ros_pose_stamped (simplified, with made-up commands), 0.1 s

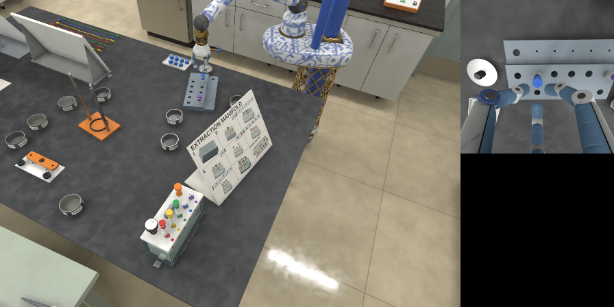R 552 368 925, 1 0 -100, 50 87 0, 27, tips 0 -22 146, 18 11 146, -19 11 146. Base. Camera 339 1744 1924, 2 -63 -78, -100 -7 4
pose: {position: {x: 0.5524, y: 0.3681, z: 0.9254}, orientation: {x: 0.258, y: 0.966, z: 0.000, w: 0.007}}
gripper: {position: 0.0273}
thumb: {thumb_x: 0.0000, thumb_y: -0.0217, thumb_z: 0.1462}
index: {index_x: 0.0185, index_y: 0.0108, index_z: 0.1463}
middle: {middle_x: -0.0190, middle_y: 0.0107, middle_z: 0.1461}
base: {forward: 0.0000, left: 0.0000, turn_left: 0.000}

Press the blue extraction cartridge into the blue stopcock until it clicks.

pose: {position: {x: 0.5525, y: 0.3683, z: 0.9261}, orientation: {x: 0.258, y: 0.966, z: 0.001, w: 0.007}}
gripper: {position: 0.0271}
thumb: {thumb_x: 0.0000, thumb_y: -0.0219, thumb_z: 0.1463}
index: {index_x: 0.0186, index_y: 0.0110, index_z: 0.1464}
middle: {middle_x: -0.0184, middle_y: 0.0110, middle_z: 0.1462}
base: {forward: 0.0001, left: 0.0000, turn_left: 0.000}
